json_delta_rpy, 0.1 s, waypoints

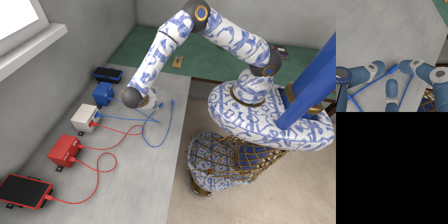R 497 86 875, -7 -70 -71, -95 -18 27, 23, tips 0 -20 146, 17 10 146, -17 9 146. Base. Camera 344 624 1447, 9 -64 -76, -98 -19 5

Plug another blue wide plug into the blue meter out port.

{"arm": {"position": {"x": -19.6, "y": 9.0, "z": -18.0}, "rotation": {"roll": -0.2, "pitch": 5.6, "yaw": -8.0}, "thumb": {"thumb_x": 0.0, "thumb_y": -0.1, "thumb_z": 0.0}, "index": {"index_x": 0.1, "index_y": 0.0, "index_z": 0.0}, "middle": {"middle_x": -0.1, "middle_y": 0.0, "middle_z": 0.0}}, "base": {"forward": -0.1, "left": -0.8, "turn_left": 0.0}}
